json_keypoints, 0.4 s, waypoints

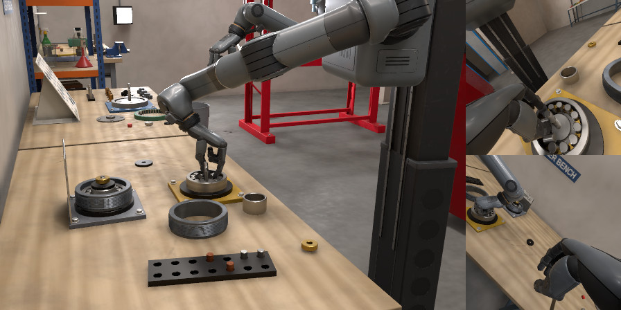R 357 -467 267, 0 -1 -100, 95 33 0, 17, tips 17 30 124, 25 63 125, 6 63 125, -13 40 67. L 443 -62 55, 2 14 -99, 99 -17 -1, 0, tips 16 -35 124, 25 -58 125, 6 -44 66, -13 -41 59. Camera 574 1158 492, -15 -94 -30, -99 15 0
{"right": {"points": [356.4, -466.5, 386.6, 339.3, -473.4, 266.6, 373.9, -461.5, 266.6], "thumb": [16.8, 29.9, 123.6], "index": [25.0, 63.5, 124.8], "middle": [5.6, 62.6, 125.0], "ring": [-13.1, 40.4, 66.8]}, "left": {"points": [441.1, -79.7, 173.4, 452.9, -64.1, 54.6, 433.2, -60.7, 54.8], "thumb": [16.4, -34.6, 123.7], "index": [24.5, -58.5, 125.2], "middle": [5.6, -44.0, 65.9], "ring": [-13.4, -41.4, 58.8]}}

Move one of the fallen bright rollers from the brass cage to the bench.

{"right": {"points": [356.6, -466.1, 386.7, 339.8, -472.9, 266.7, 373.8, -461.2, 266.7], "thumb": [17.5, 30.2, 123.6], "index": [24.7, 63.1, 124.8], "ring": [-13.3, 40.4, 66.9]}, "left": {"points": [442.2, -79.2, 183.7, 453.1, -63.5, 64.8, 433.4, -60.2, 65.1], "thumb": [17.9, -41.7, 121.9], "index": [24.6, -51.4, 123.0], "middle": [5.6, -44.0, 65.8], "ring": [-13.2, -41.4, 58.7]}}
